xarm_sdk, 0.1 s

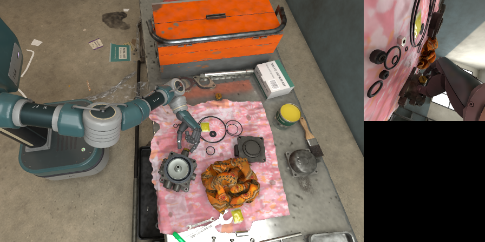R 620 -266 54, -39 -82 -42, 90 -43 0, 18, tips 14 24 125, 14 71 126, 6 44 74, -10 40 66, -22 39 60. Camera 553 -514 862, 8 40 -91, 99 -15 2
arm.set_servo_cartesian([619.9, -265.8, 54.0, 179.6, 65.4, 64.3])
arm.set_gripper_position(161)
arm.move_thumb(14.4, 24.1, 124.8)
arm.move_index(14.1, 70.9, 125.6)
arm.move_middle(6.4, 43.7, 74.4)
arm.move_ring(-9.5, 40.0, 65.7)
arm.move_little(-21.5, 39.0, 60.1)

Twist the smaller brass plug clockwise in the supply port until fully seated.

arm.set_servo_cartesian([623.2, -269.7, 55.1, 179.8, 65.4, 60.9])
arm.set_gripper_position(157)
arm.move_thumb(14.6, 24.0, 124.8)
arm.move_index(13.3, 69.5, 125.4)
arm.move_middle(6.3, 43.8, 74.6)
arm.move_ring(-9.5, 39.9, 65.6)
arm.move_little(-21.4, 39.0, 60.1)
